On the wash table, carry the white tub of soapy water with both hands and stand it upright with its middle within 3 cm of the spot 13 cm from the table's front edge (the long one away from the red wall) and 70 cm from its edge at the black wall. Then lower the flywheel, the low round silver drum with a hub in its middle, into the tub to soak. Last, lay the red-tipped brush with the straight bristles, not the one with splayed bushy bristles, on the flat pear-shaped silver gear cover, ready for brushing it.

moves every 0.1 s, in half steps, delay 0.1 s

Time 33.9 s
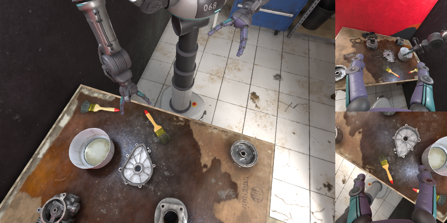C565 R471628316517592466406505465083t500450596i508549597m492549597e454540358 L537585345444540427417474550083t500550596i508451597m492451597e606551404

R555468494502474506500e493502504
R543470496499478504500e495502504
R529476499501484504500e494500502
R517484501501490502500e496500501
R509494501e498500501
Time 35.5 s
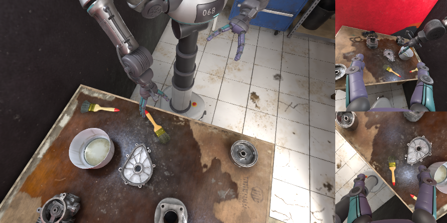C565 R486626315520594472418500443083t500450596i508549597m492549597e452548358 L537592345444540427417474550083t500550596i508451597m492451597e606559404

R500546500e505540496 L498546501e501548497
R500544500e501542497 L500544500e500544500
R498540501e500542500 L500540500e500540500
R498540501e500540500 L500540500e500540500
R500540500e500540500 L500540500e500540500
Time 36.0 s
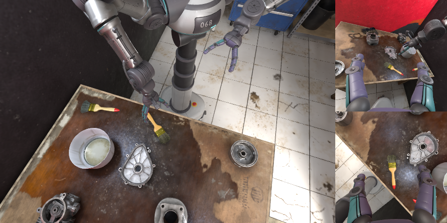C565 R486639315520594472418500443083t500450596i508549597m492549597e453560358 L537605345444540427417475550083t500550596i508451597m492451597e606572404

R500538500e498540501 L501538502e501540502
R500540500e500540500 L501540502e500540500
R501538502e500540500 L500540500e500540500
R501536502e499540503 L500538500e498538501
R500540500e500540500 L500538500e500540500
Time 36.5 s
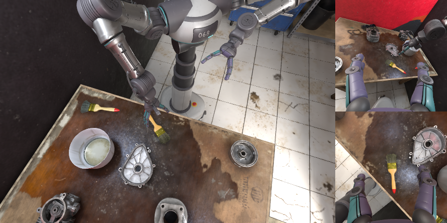C565 R486649315520594472418500443083t500450596i508549597m492549597e453569358 L537615345444540427417474550083t500550596i508451597m492451597e607581404

R500540500e500540500 L500538500e500540500
R500540500e500540500 L500540500e500540500
R500538500e498540501 L501538502e500538500
R500538500e500538500 L499540503e500540500
R500540500e502540499 L500540500e500540500
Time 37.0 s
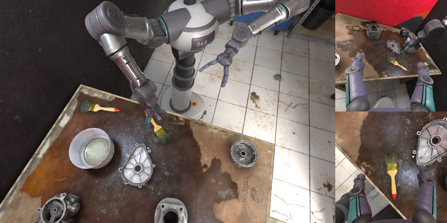C565 R486660315520594472418500443083t500450596i508549597m492549597e453580358 L537626345444540427417474550083t500550596i508451597m492451597e607592404

R500540500e500540500 L500540500e500540500
R500538500e498540501 L500538500e500538500
R501536502e499538503 L500536500e500538500
R501536502e499538503 L500536500e500538500
R500538500e500540500 L500538500e500538500
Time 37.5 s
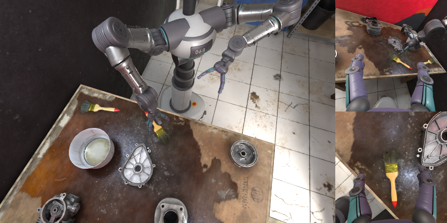C565 R486671315520594472418500443083t500450596i508549597m492549597e453591358 L537637345444540427417475550083t500550596i508451597m492451597e607603404

R500540500e502540499 L500540500e500540500
R500540500e500540500 L500538500e500540500
R498534501e495540504 L501534502e499534503
R500524500e492536509 L501526502e496526508
R500514500e496524506 L498516501e497516505
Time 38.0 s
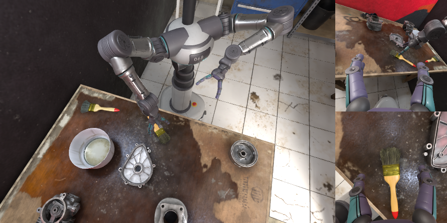C565 R485682315520594472418500443083t500450596i508549597m492549597e452604358 L537648345444540427417474550083t500550596i508451597m492451597e606615404

R500506500e498510501
Re501500497
hold
hold
hold
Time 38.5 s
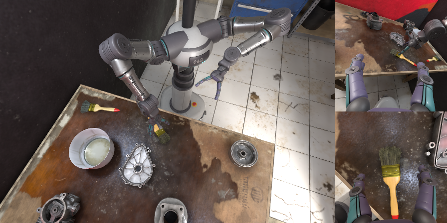C565 R486683315520594472418500443083t500450596i508549597m492549597e452605359 L537649345444540427417475550083t500550596i508451597m492451597e606615404

R501504502t500503500i500497500m500497500
R501508502t500506500i500494500m500494500
R501516502t500510500i500491500m500491500
R501522502t500511500i500489500m500489500
R499526503501498502500t500510500i500489500m500489500
R499528504t500508500i500491500m500491500
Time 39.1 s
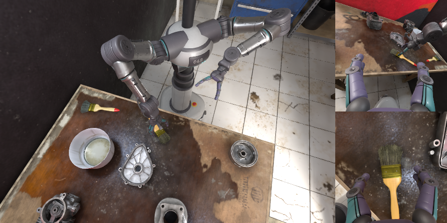C565 R486687315520594472418500443066t500461596i508539597m492539597e456605356 L537649345444540427417474550083t500550596i508451597m492451597e606615404

R501526502t500506500i500496500m500496500e525504481
R501524502t500502500i500501500m500501500e526504483
R501520502t500506501i500491500m500491500e525502485
R501514502t500495500i500499500m500499500e521502489
R500508500t500499499i500498499m500498499e515500493
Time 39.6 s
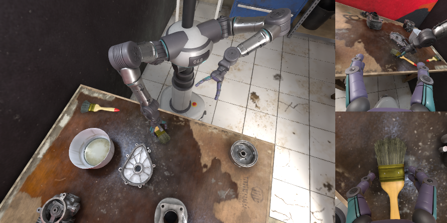C565 R486694316519594472418500443054t500467597i508533597m492533597e461606352 L537649345444540427417474550083t500550596i508451597m492451597e606615404

R499504498t500501499i500500499m500500499e509500497
R500502500t500507499i500496499m500496499e506500498
R500502500t500505500i500495500m500495500e504500499
Rt500504500i500495500m500495500e504500499
Rt500503500m500496500
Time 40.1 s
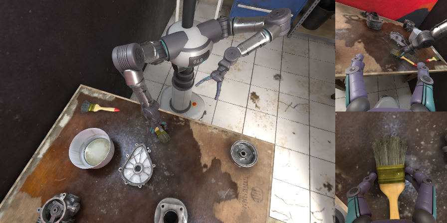C565 R486695316519594472418500443045t500471596i508527596m492527596e464606351 L537649345444540427417474550083t500550596i508451597m492451597e606615404

Rt500510499i500492500m500492500
Rt500527491i500479495m500479495
Rt500539480i500468488m500468488
hold
Rt500535483i500471489m500470489
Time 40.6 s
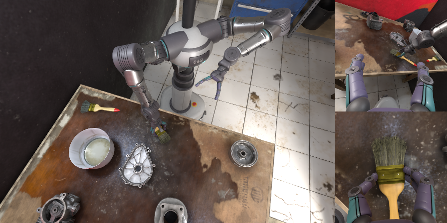C565 R486695316519594472418500443039t500474595i508524596m492525597e464606351 L537649345444540427417475550083t500550596i508451597m492451597e606615404

Rt500530488i500476493m500474492
Rt500524492i500481495m500478494
R500502500500504500500t500522494i500483497m500480495
R501502497500510500500t500520495i500485497m500481495
R503500495500522500500t500519496m500482496
R503500491500532500500t500519496i500486498m500483496
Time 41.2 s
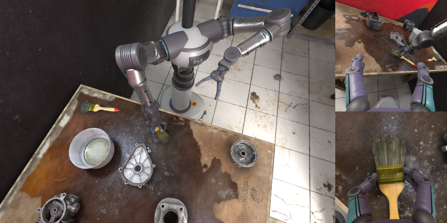C565 R486695315518594471416500445040t500474595i508523596m492525597e467605351 L537649345444540427417474550083t500550596i508451597m492451597e606615404

R504500488500538500500t500516497i500489498m500485497e566496495
R504500488500542500500t500513498i500491499m500488498e560498497
R506500487500542500500t500514498e550502498
R506500487500544500500t500515498m500487498
R504500488500544500500t500518496i500489498m500486497
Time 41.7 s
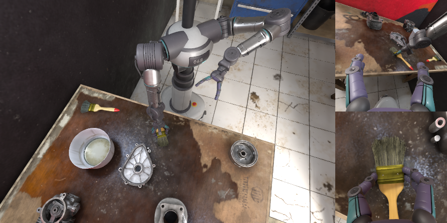C565 R487695312507594466402499478040t500473596i508523596m492525597e483604350 L537649345444540427417475550083t500550596i508451597m492451597e606615404

R504500488500542500500t500520495i500487498m500483496
R504500488500538500500t500522494i500485497m500482496
R505500490500534500500t500520495i500487498m500483496
R504500492500524500500t500516497i500490499m500486497
R503500495499514498500t500511498i500493499m500490498
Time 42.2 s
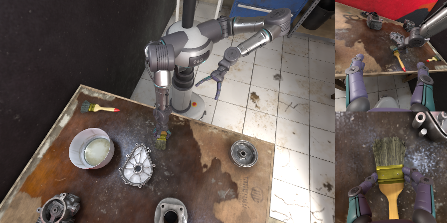C565 R488695309493594466402499519040t500473596i508523596m492525597e492605350 L537649345444540427417475550083t500550596i508451597m492451597e606615404

R501500497499506498500t500504500i500497500m500496500
R500500500500502500500t500499500i500499500m500501500
Ri500501500
Rm500501500
Rt500499500i500501500m500501500
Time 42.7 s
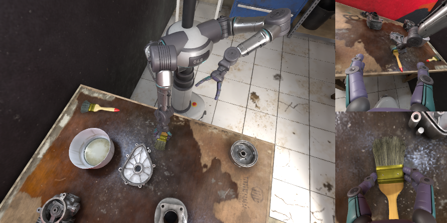C565 R489695308492594466403500523044t500471596i508525596m492527597e492606350 L537649345444540427417474550083t500550596i508451597m492451597e606615404

Rt500497500i500503500m500503500
Rt500494500i500509500m500506500
Ri500509500
R500500500t500498500i500506500
Ri500502500
hold
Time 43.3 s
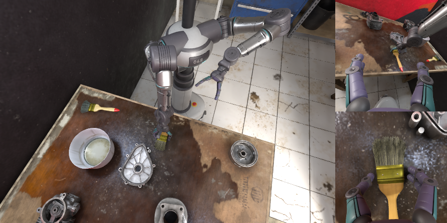C565 R489695308492594467403500523056t500466596i508533597m492532597e492606349 L537649345444540427417474550083t500550596i508451597m492451597e606615404

hold
hold
R500492500
R498482501
R494466500
R487452498t500502500i500498500m500499500e468470523
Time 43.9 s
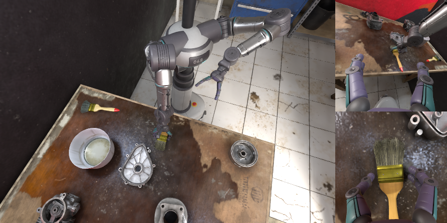C565 R488693308492594466403500523055t500467596i508533597m492533597e491604350 L537649345444540427417474550083t500550596i508451597m492451597e606615404

R467444496500502500500t500506500i500494500m500495500
R446442495501502502500t500509500i500491500m500492500
R423448492499504503500t500511500i500489500m500489500
R406454489499504503500i500495500m500490500
R395456489499504503500t500504500i500495500m500495500
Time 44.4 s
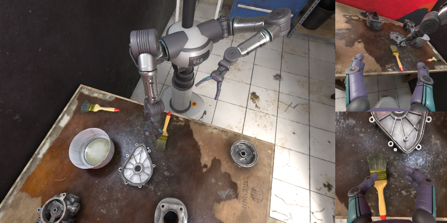C565 R477679307490594466403499525041t500474596i508526597m492526597e476597358 L537649345444540427417474550083t500550596i508451597m492451597e606615404

R391454488499504503500t500501500i500499500m500499500
R391458490499506504500t500510498i500492499m500493499
R393462490499506504500t500502500i500499500m500498500e453510518
R391468488499504504500t500503500i500498500m500497500e466512507
R386478488499504504500t500497501m500501500e470520498
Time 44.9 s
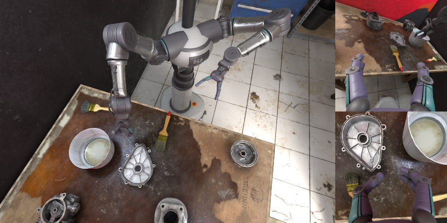C565 R447667304486593466405497529024t500483595i508519596m492518597e456598365 L537649345444540427417474550083t500550596i508451597m492451597e606615404

R386488488497506503500e467528490
R386496488497506503500e468536481
R386498488499504504500e471544472
R389498489499504504500e471554465
R399498488499504504500e471562465
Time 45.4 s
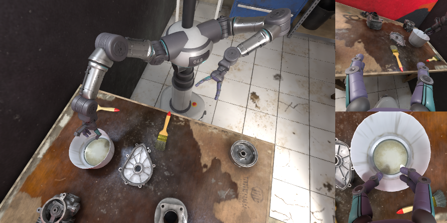C565 R415664300482592466406494534028t500480596i508520596m492519597e447606361 L537649345444540427417474550083t500550596i508451597m492451597e606615404

R411498488e472574467
R436498492499502503500e474568479
R461498496
R481496500499502503500
hold
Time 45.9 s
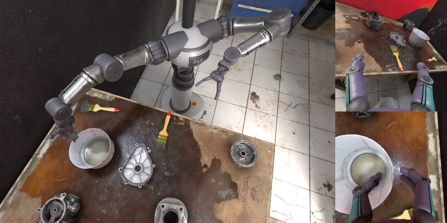C565 R395664298480592466407493536028t500480596i508520596m492519597e440624354 L537649345444540427417475550083t500550596i508451597m492451597e606615404

hold
hold
hold
R502506499
R502514499
R502526499
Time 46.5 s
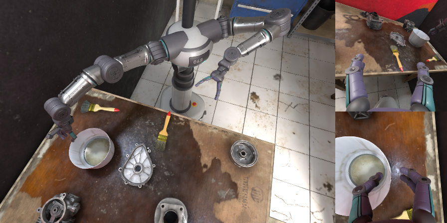C565 R394665298479592466407492537028t500480596i508520596m492519597e440624354 L537649345444540427417475550083t500550596i508451597m492451597e606615404

R502538499t500502500i500499500m500498500
R502544499t500506500i500496500m500495500
R502542499
R502530499t500506500i500496500m500495500
R500518500t500506500i500496500m500495500
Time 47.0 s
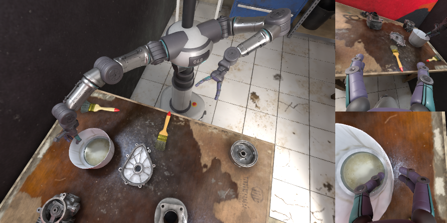C565 R395675298479592466407492537021t500484596i508517596m492516597e440626354 L537649345444540427417475550083t500550596i508451597m492451597e606615404

R500508500t500506500i500496500m500495500
Rt500506500i500496500m500495500
Rt500506500i500496500m500495500
Rt500506500i500496500m500495500
Rt500505500i500496500m500495500
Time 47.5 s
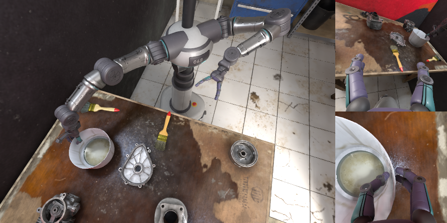C565 R395677297479592466407492537007t500493596i508512596m492510597e439627353 L537649345444540427417475550083t500550596i508451597m492451597e606615404

Rt500501499i500496500m500495500
Ri500496500
Ri500496500m500499499
Ri500495500m500500499
Ri500495500
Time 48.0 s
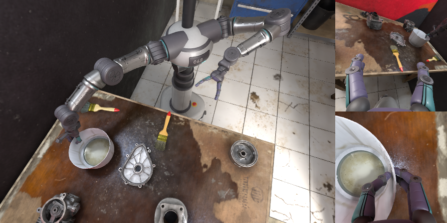C565 R395677297479592466407492537001t500494596i508507597m492506597e439627354 L537649345444540427417475550083t500550596i508451597m492451597e606615404

Ri500498500m500498500 Lt500498500i500502500m500502500
Rt500516491i500489494m500487494 L498500501t500495500i500505500m500505500
Rt500527477i500478485m500476485 L495502497t500492500i500509500m500509500
R503500503t500532465i500472476m500471476 L488504496502500499500t500490500i500510500m500510500
R506500506t500530467m500472477 L481504494t500489500i500511500m500511500
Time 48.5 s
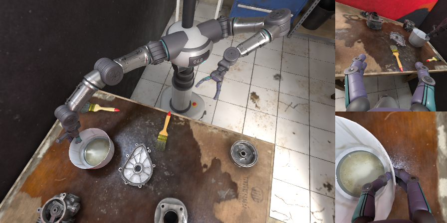C565 R395677297479592466407492537000t500496595i508504597m492504596e439627353 L536650345444540427417474550079t500546596i508456597m492456597e606616404

R512498511499498498500t500529469i500472476 L477506493504502499500t500491500i500511500m500511500
R517498520t500528470 L472508491506502498500t500493500i500511500m500511500
R524498528500498500500t500528471m500472477 L464510487506500498500t500495500i500511500m500511500
R530498532500496500500e518448517 L459512484506502498500t500495500i500511500m500511500
R533498535500496500500e522450516 L454512484506502498500t500494500i500507500m500507500
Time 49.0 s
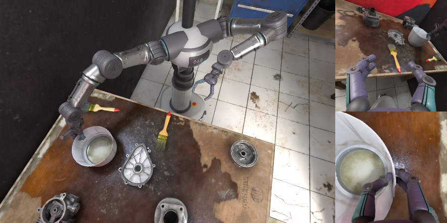C565 R399677302479592466407492536000t500498594i508504596m492504596e440619357 L529652342444543429417474549051t500533596i508471597m492471597e599614397

R534498539500496500500e523454518 L453512484506502498500t500493500i500505500m500505500
R534498539500496500500e521460518 L453514484508502499500t500492500i500504500m500504500
R534498539500496500500e521462518 L452514482508502499500t500492500
R536500538500496500500e521466518 L449514481506502498500t500491498i500510498m500510498
R536500537500496500500e521470518 L447514482506502498500t500499500i500501500m500501500
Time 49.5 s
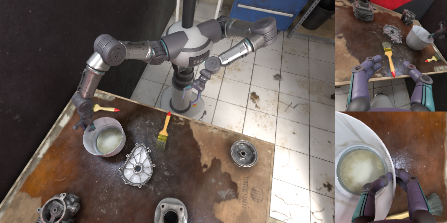C565 R408677312480591465406492532000t500498594i508504596m492504596e447607362 L516656338443549434418471549033t500524596i508480597m492480597e586614389

R537498534500496500500e520472516 L449514481508502497500t500498500i500501500m500501500
R540498531500496500500e520474516 L452514482508502497500i500497500m500497500
R543500528500496500500t500528472i500471475e520476516 L452514482506502498500t500499500i500498500m500498500
R545500527499496498500e522478516 L452512482506502498500
R548498524499496498500e525480513 L454512484508500497500
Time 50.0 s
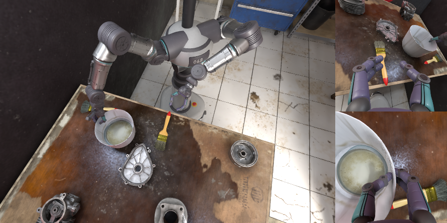C565 R420677322481591464405492529000t500498594i508504596m492504596e454598367 L500660332443555439418470549027t500520596i508482597m492482597e567613384

R547498522500496500500e527480510 L457512485506500498500e444504498
R547498522500496500500e527482510 L462510487504502501500e460516493
R547498522502496499500e528484509 L468508487504502501500e477526487
R547498522502496499500e528486509 L473506490504502499500e494538481
R547500520500496500500e528486509 L481506494504500499500e505544477
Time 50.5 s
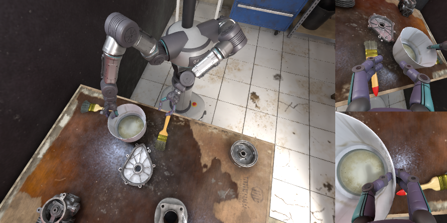C565 R431677327483591463404492526000t500498594i508504596m492504596e460594370 L490663328443558442418468548027t500520596i508481597m492481597e557616382

R547500520499496498500e526486508 L488504496e509538482
R542498519499496498500e526488508 L493502498e506528487
R535498518e523490507
R528500514500498500500t500528473i500471474e519494506 L500498500
R518500509500498500500e513496502 L500498500
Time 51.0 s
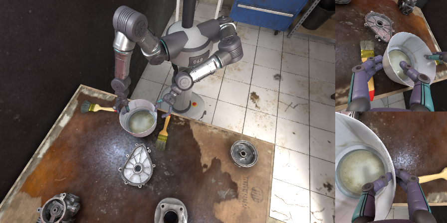C565 R444677333484592463403492523000t500498594i508504596m492504596e468590372 L487664327443560443418468548027t500520596i508481597m492481597e558625378

R510500505e511498501
R505498503e504498501
hold
hold
hold
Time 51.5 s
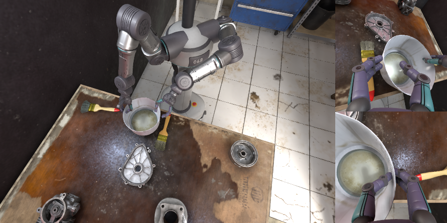C565 R446677334485592463403492522000t500497594i508504596m492504596e469590372 L487664327443560443418468548027t500520596i508481597m492481597e558625378

hold
L500506500
L499514498e504522492
L499528498e506540487
L499538498502500499500t500498500i500501500m500501500e508550487
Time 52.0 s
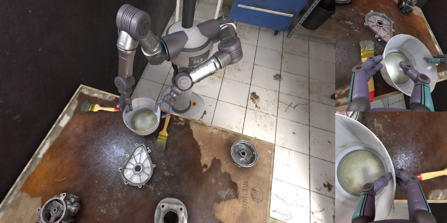C565 R446677334485592463403493522000t500497594i508504596m492504596e469590372 L487666327443560443418468548027t500520596i508481597m492481597e558627378

L497542499t500495500i500505500m500505500e504558488
L497540497e503558491
L497530499t500495500i500505500m500505500e503544495
Rt500528474i500471473m500472476 L498518501t500495500i500505500m500505500e501526497
L500510500t500495500i500505500m500505500e500512500
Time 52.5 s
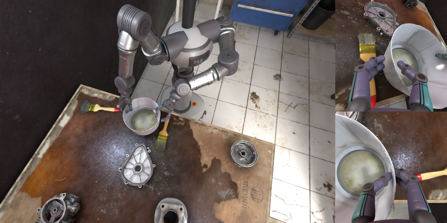C565 R446677334485592463403493522000t500497594i508504596m492504596e470590372 L486676326444560444418468547018t500515596i508485597m492485597e560641375

Lt500495500i500505500m500505500e500504500
Lt500495500i500505500m500505500
Lt500495500i500505500m500505500
Lt500495500i500505500m500505500
Lt500499500i500505500m500505500
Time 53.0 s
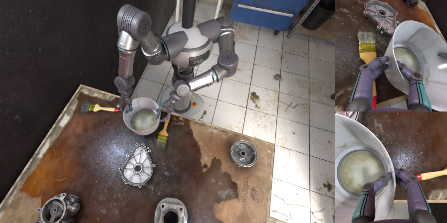C565 R446677334485592463403493522000t500497594i508504596m492503596e470590372 L486677326444560443418468547005t500508596i508492597m492492597e560642375

Li500505500m500505500
Lt500490495i500506497m500506497
Lt500475483i500517489m500517489
Lt500467469i500526480m500526480
L500498500t500468465i500528477m500528477
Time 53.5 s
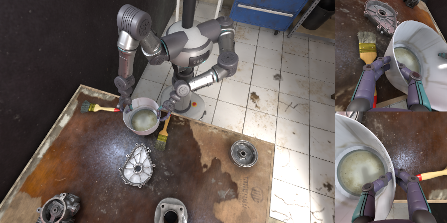C565 R446677334485592463403493522000t500497594i508504596m492503596e470590372 L486677326444560443418468547000t500506596i508496596m492495596e560642375

R500496500 L501494502500502500500t500469466i500527478
R498490501e520496496 L501488502t500469467
R498478501e546496491 L501476502
R499470498e569500485 L503468501
R508464493500498500500e574504488 L510462499499500503500
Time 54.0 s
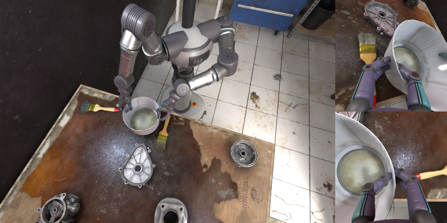C565 R446675334485592463403493522000t500497594i508504596m492503596e475589371 L486675326444561443418469547000t500505595i508496596m492495596e559640375

R517462488500494500500e568506496 L518460496499498503500
R532466481500492500500e563508500 L534464493501494502500
R547472470500488500500 L549470488501490502500
R562482458500484500500 L566480482501486502500
R574492450500480500500t500528475i500471472 L578490480501482502500m500529476
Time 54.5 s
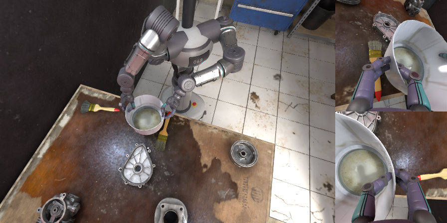C565 R453666329487592462401492515000t500497594i508504596m492503596e494591370 L493666324448561440415469542000t500505595i508496596m492495596e565635375

R583496445500478500500 L583496478501480502500
R587498443500478500500 L587498477501480502500
R588500443500478500500e530516496 L585498478499480503500
R587500443499478498500e511508496 L583498476499480503500
R587500443497478499500e503506491 L581498477501480502500
